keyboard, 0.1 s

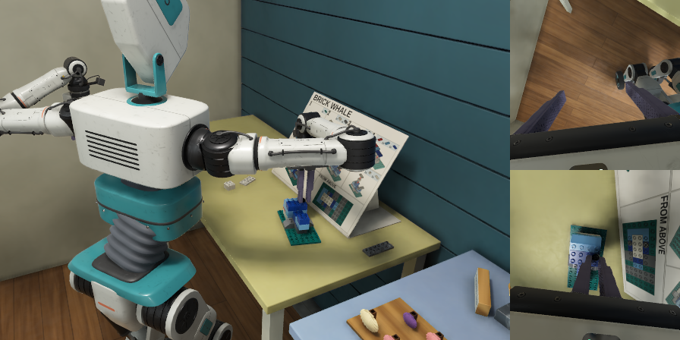R 169 699 1181, 0 100 0, 99 -1 16, 15. L -585 595 1389, 0 100 0, 88 0 -48, 128. Base. Camera 1569, 1 45 89, 100 -1 0

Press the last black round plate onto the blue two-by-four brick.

R> a1 r9 w6
